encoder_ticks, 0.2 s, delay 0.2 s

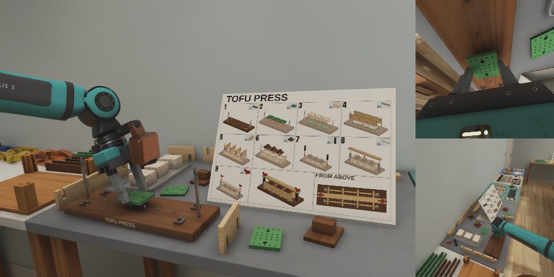R joints 12 -11 117 -20 66 72, 542 -176 908, 8 -34 -94, 98 21 0, 57. Base. Camera 126 -773 1185, 75 63 -22, 63 -77 -7
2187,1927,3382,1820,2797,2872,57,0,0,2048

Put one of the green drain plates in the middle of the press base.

2188,1928,3386,1821,2794,2872,47,0,0,2048
